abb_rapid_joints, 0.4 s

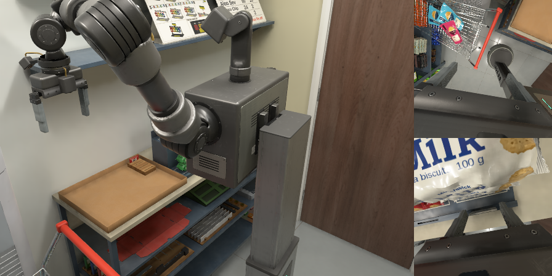R joints 57 68 -122 44 -7 27 -76, 407 -778 893, 35 -4 -94, -11 -99 0, 72. L joints 11 142 14 118 -81 57 125, 296 447 1475, 0 0 -100, 0 -100 0, 110. Torso joints 929. Base. Camera -436 921 1822, 49 -75 -45, -84 -55 0
T_ROB_R: MoveAbsJ [56.6,68.3,-122.0,43.8,-7.3,26.5,-76.1], vmax, fine, tool0;
T_ROB_R: g_MoveTo 72.0;
T_ROB_L: MoveAbsJ [10.6,142.4,13.7,118.2,-81.1,56.9,124.7], vmax, fine, tool0;
T_ROB_L: g_MoveTo 110.0;
Set_torso [929.4];
Set_base [0.0,0.0,0.0];

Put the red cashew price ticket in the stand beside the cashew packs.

T_ROB_R: MoveAbsJ [66.8,73.7,-124.3,53.2,-14.6,22.6,-80.9], vmax, fine, tool0;
T_ROB_L: MoveAbsJ [10.7,142.3,13.7,118.3,-81.2,56.9,124.6], vmax, fine, tool0;
